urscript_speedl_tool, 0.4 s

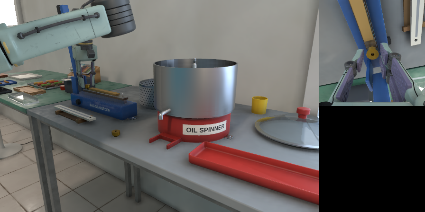R -300 183 984, -6 99 10, -83 0 -55, 31. Base. Camera 1048, 0 29 96, 100 2 0

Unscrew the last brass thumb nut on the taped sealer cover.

speedl(in_tool([-0.001, 0.003, 0.002, 0.13, 0.01, 1.09]), a=5)
rq_move(254)
set_base([0.000, 0.000, 0.000])
